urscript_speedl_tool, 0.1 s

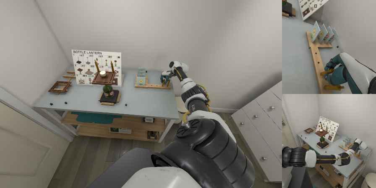R 232 607 679, 0 100 0, -66 0 75, 7, tips 15 33 125, 24 55 125, 6 56 126, -10 40 66, -21 39 59. Base. Head -41 46. Camera 1400, 3 75 66, 100 -4 0

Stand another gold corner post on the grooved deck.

speedl(in_tool([0.000, -0.003, -0.016, 0.00, 0.00, 0.00]), a=5)
rq_move(255)
set_thumb([0.001, -0.015, 0.003])
set_index([0.000, 0.000, 0.000])
set_middle([0.000, 0.000, 0.000])
set_ring([0.000, 0.000, 0.000])
set_little([0.000, 0.000, 0.000])
set_base([0.000, 0.000, 0.00])
set_head([0.00, 0.00])
